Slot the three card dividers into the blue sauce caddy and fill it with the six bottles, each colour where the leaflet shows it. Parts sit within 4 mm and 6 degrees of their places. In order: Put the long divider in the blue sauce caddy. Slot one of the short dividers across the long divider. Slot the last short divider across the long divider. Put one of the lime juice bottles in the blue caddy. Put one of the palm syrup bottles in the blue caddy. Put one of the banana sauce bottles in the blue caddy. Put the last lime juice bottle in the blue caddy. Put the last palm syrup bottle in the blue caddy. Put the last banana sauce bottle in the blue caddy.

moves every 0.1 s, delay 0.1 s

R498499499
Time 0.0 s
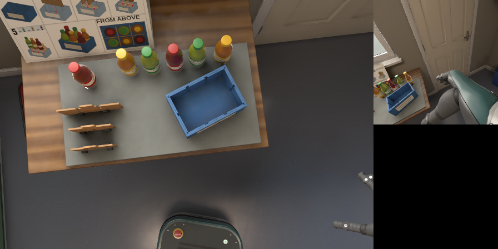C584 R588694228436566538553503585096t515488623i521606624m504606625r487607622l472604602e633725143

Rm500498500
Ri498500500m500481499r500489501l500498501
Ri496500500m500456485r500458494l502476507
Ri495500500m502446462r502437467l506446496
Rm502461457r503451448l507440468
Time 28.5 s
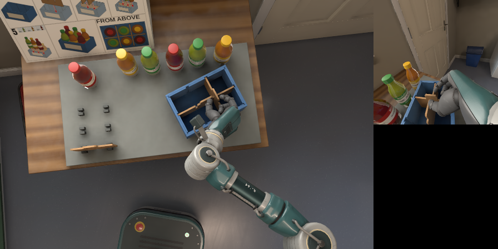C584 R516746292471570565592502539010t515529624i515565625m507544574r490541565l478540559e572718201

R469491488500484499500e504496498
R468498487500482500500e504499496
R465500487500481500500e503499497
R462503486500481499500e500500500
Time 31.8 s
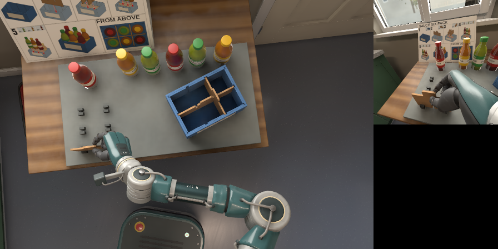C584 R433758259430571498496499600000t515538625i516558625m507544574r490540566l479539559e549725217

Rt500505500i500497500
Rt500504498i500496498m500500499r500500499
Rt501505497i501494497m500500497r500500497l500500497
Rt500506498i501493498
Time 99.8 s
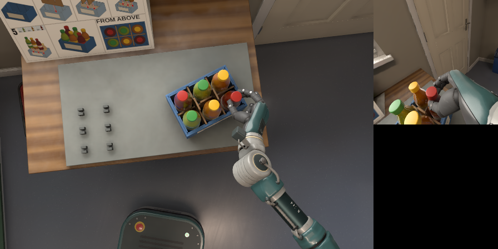C584 R532742293450563560577500564021t516527624i524564625m506563625r489543556l478542551e587711181

Rt499499500i500501500m500501500
Rt499498500i500502500m500502500
Rt500498500i500502500m500503500
Rt500495500i500506500m500507500r500499501l500499501
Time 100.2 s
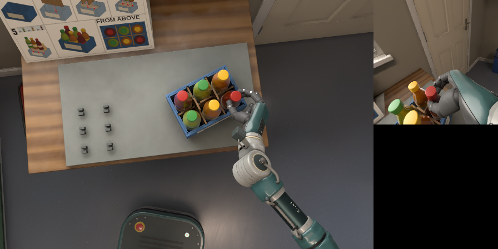C584 R533742293450563560577500564026t515525624i524566625m507565625r489543556l478542551e587711181

Rt500493500i500509500m500510500r500500503l501498504
Rt500495500r500499504l500499503
Rl501498505
R499499499r501497504l500500503
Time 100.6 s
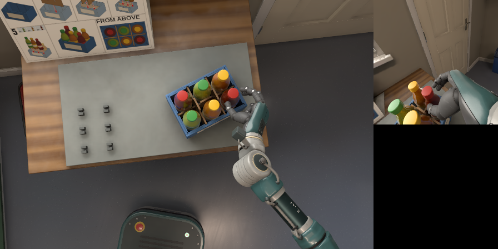C584 R533742293450563560577500564041t515519624i524575625m507575625r490542560l478540555e587711181

Rr500498504
Rr500498503l500500502
Rr500500502
Rr500500502
R499498499l501500501
R499488499r500501501
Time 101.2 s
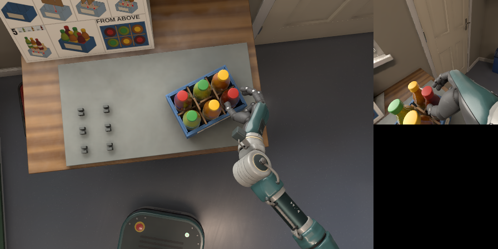C584 R533742293450563560577500564042t515518624i524575625m507575625r490539565l478540559e587711181

R498475499l501499501e502486502
R497462493
R496456485
R493464469
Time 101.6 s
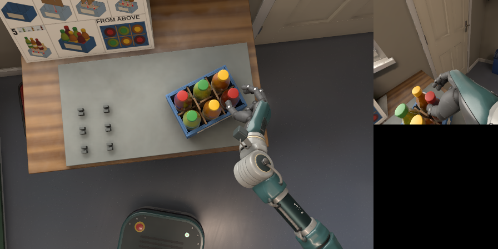C584 R532731291451563560577500564042t515518624i524575625m507575625r490540566l479539560e588705180

R491475456500500500500
R489485450
R489490452
R490493461
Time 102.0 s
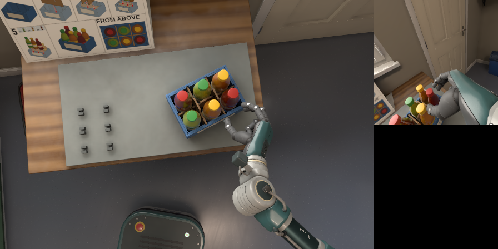C584 R529721273451563560577500563042t515518624i524575625m507575625r490540566l479539560e593701169

R493496473e506491480
R496498486
R498499495
hold
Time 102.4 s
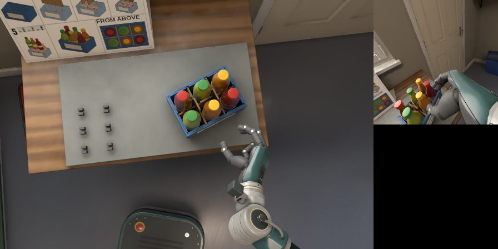C584 R528719263451563560577500563042t515518624i524575625m507575625r490540566l479539560e594699164

R498500499
hold
hold
hold
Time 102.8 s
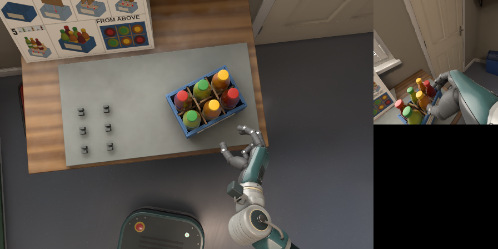C584 R527719263451563560577500564042t515518624i524575625m507575625r490540566l479539560e594699164

hold
hold
hold
hold
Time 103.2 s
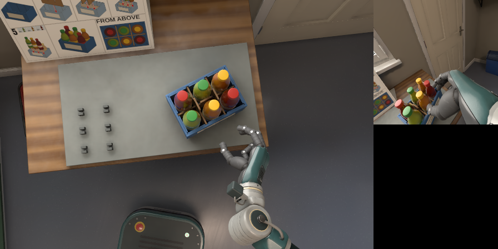C584 R527720263451563560577500564042t515518624i524575625m507575625r490540566l479539560e594699164

done
